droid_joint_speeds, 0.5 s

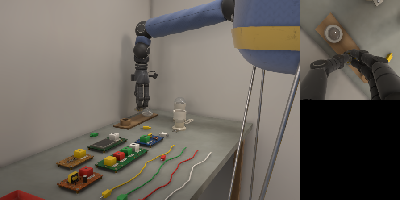R joints 36 69 -45 72 -76 -17 -45, 655 -803 80, 3 -5 -100, -62 78 -6, 2, tips 0 -13 176, 15 10 177, -15 13 179. Torso joints 902. Base. Camera 137 569 408, 32 -93 -20, -94 -33 2

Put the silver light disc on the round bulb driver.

[-0.13, 0.30, -0.09, 0.54, 0.15, -0.06, -0.74, 1.00, 0.000, 0.000, 0.000, 0.000, 0.000, 0.000, 0.000, 0.000, 0.000, 0.000, 0.000, 0.000, 0.000]
